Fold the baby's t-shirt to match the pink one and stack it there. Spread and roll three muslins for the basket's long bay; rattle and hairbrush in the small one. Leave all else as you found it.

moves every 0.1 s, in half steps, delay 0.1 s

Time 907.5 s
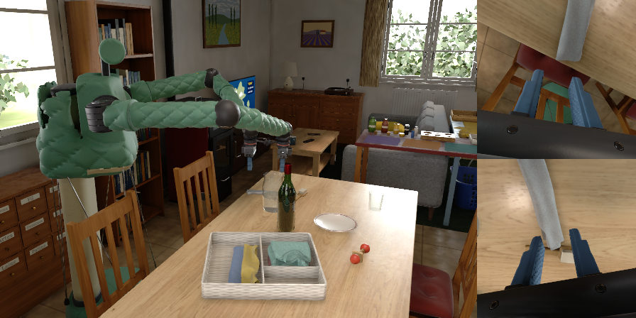C518 R564680740499600500517500599032e489582644 L522680748500600500483500401032e461567845

R525566494e507564541 L525568492e524564465
R518556493e504556538 L518556493500498500500e520554466
R510538496 L510538496
R504522499 L506522497
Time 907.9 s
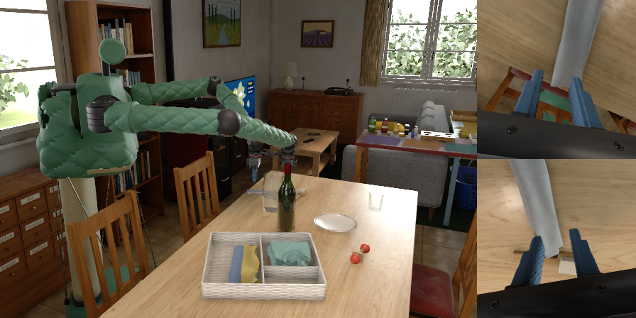C518 R569695739499600500516500599032e490592649 L528695746499600500484500401032e465577839

L500508500
R497500500
hold
hold
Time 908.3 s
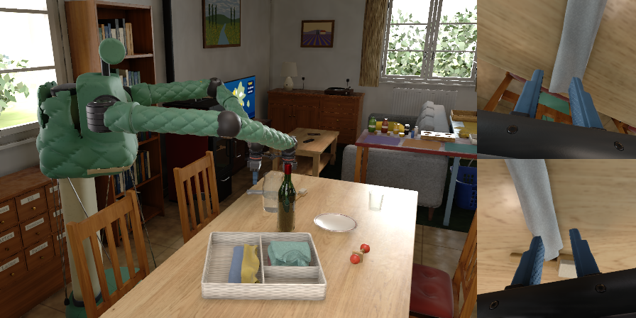C518 R570697739500600500516500599032e490594650 L528697746499600500484500401032e466580838

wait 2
L499496501
R499496501
L499496501
hold
L499498501
hold
